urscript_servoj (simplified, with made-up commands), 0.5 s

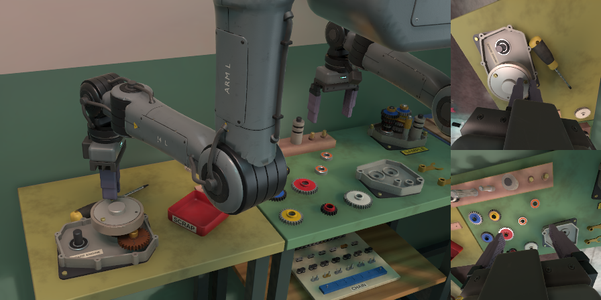R joints 0 -2 -1 101 -9 -101 10, 429 -221 156, 0 0 -100, 0 -100 0, 94. L joints -9 -2 16 102 9 -92 39, 358 351 102, 0 0 -100, 90 -45 0, 14. Torso joints 646. Base. Camera -480 511 682, 78 -38 -50, -41 -91 5
right: servoj([-0.0073, -0.0300, -0.0094, 1.7595, -0.1639, -1.7550, 0.1703])
right: rq_move(0)
left: servoj([-0.1629, -0.0388, 0.2709, 1.7728, 0.1573, -1.6094, 0.6778])
left: rq_move(216)
set_torso([0.646])
set_base([0.000, 0.000, 0.0000])

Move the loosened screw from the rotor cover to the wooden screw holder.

left: servoj([-0.1611, -0.0591, 0.3462, 1.7500, -0.1378, -1.5750, 0.2236])
left: rq_move(254)
